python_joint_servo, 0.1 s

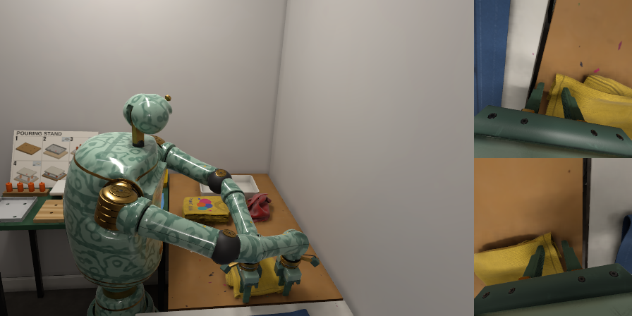R joints 84 13 -94 53 -112 84 0, 594 -89 16, -4 16 -99, 24 -96 -17, 34. L joints 89 -20 -112 51 121 -87 109, 454 -129 14, -3 6 -100, -21 98 6, 35. Torso joints 300. Base. Camera 354 -1166 878, 4 94 -34, 100 -2 7
right.servo_j([1.466, 0.228, -1.645, 0.920, -1.960, 1.468, 0.006])
right.gripper.move(0.034)
left.servo_j([1.551, -0.353, -1.956, 0.889, 2.111, -1.525, 1.911])
left.gripper.move(0.035)
torso.move(0.300)
base.move(0.000, 0.000, 0.000)

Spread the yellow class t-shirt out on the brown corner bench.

right.servo_j([1.456, 0.225, -1.642, 0.904, -1.956, 1.459, -0.006])
right.gripper.move(0.035)
left.servo_j([1.580, -0.368, -2.039, 0.885, 2.176, -1.454, 1.873])
